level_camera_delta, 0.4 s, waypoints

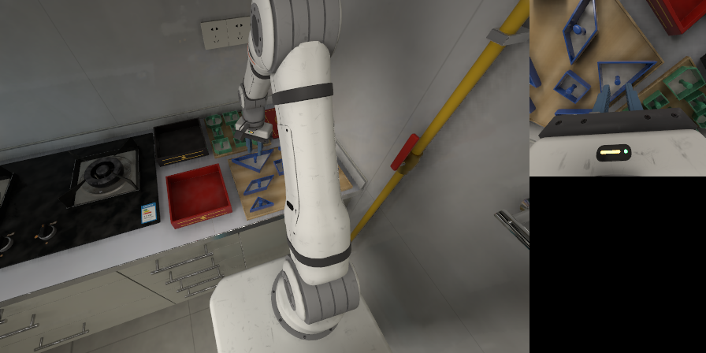R -34 615 575, 0 100 0, -93 0 36, 28. Base. Camera 688, 0 80 60, 100 0 0

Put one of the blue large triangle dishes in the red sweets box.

R500531499500500500500
